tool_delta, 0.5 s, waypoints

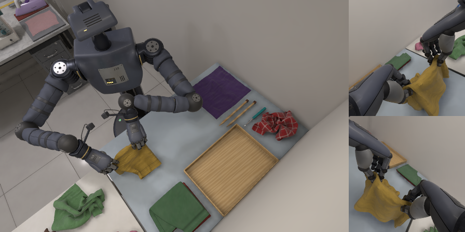R -344 903 259, 21 97 7, 82 -14 -55, 4, tips 15 36 125, 22 54 127, 3 56 126, -13 47 122, -28 49 109. L -256 902 337, -11 98 -19, -39 13 91, 1, tips 15 -37 125, 22 -52 126, 3 -53 126, -13 -47 122, -27 -49 109. Base. Camera 1835, -7 88 48, 100 8 0

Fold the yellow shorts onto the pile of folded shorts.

R503520454490500499496t505540479i496475488m501488494r500500500l500500500 L503479455511500500499t505463481i497524488m502513493r500500499l500500500 B500500500
